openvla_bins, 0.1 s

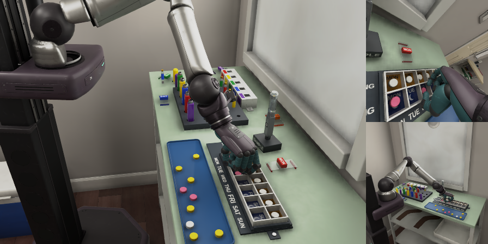R 147 133 844, -4 92 39, 81 25 -53, 7, tips 17 31 107, 18 63 109, 7 44 67, -10 42 61, -21 40 55. Base. Camera 571, -1 -86 -51

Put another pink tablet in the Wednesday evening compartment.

128 128 128 128 128 128 45 128 127 128 128 128 128 128 128 129 128 128 128 128 128 129 128 128 128
